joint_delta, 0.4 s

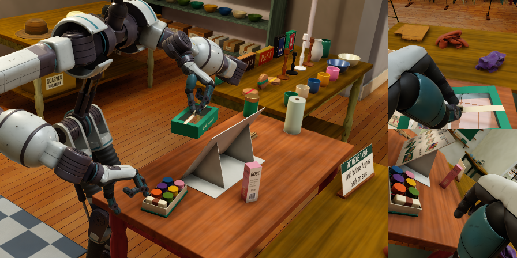R joints 118 106 -115 104 141 -50 -87, 476 -573 154, 26 20 -94, 53 79 31, 55, tips 21 6 153, 21 110 154, 9 54 93. L joints 89 13 -66 128 37 -104 113, 533 -211 343, 8 -52 -85, -98 -18 2, 0, tips 21 -48 153, 25 -68 155, 9 -56 79. Torso joints 509. Base. Camera 1095 -1683 1039, -32 84 -44, 92 39 6

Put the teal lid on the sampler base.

R500501502501500500501499t500500500i500500500m500500500 L579437344460493552651500t502487496i502514495m500500500 B500500500
